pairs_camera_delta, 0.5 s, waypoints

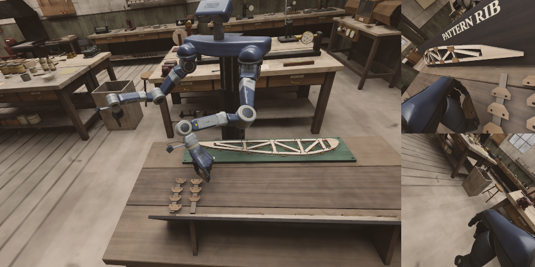R -566 -78 1464, 11 81 58, -46 -48 75, 48, tips 15 4 124, 15 90 125, 7 43 74, -10 40 66, -22 39 60. L 11 194 964, 11 81 58, -66 -38 65, 34, tips 15 -13 124, 15 -79 125, 6 -45 63, -10 -43 56, -22 -42 51. Base. Camera 807, -10 -81 -58

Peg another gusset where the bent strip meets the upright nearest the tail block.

R: position x=+0 y=+1 z=+0 rotation rx=-0.1 ry=-0.5 rz=-0.2 grip=-1 thumb thumb_x=+0 thumb_y=+1 thumb_z=+0 index index_x=+0 index_y=+0 index_z=+0 middle middle_x=+0 middle_y=+0 middle_z=-1 ring ring_x=+0 ring_y=+1 ring_z=-1 little little_x=+0 little_y=+0 little_z=+0 | L: rotation rx=+0.0 ry=+0.2 rz=+0.2 grip=-15 thumb thumb_x=+1 thumb_y=-16 thumb_z=-2 index index_x=+2 index_y=+15 index_z=-2 middle middle_x=+0 middle_y=+0 middle_z=+0 ring ring_x=+0 ring_y=+0 ring_z=+0 little little_x=+1 little_y=+1 little_z=+1 | base forward=+1 left=+0 turn_left=+18.5
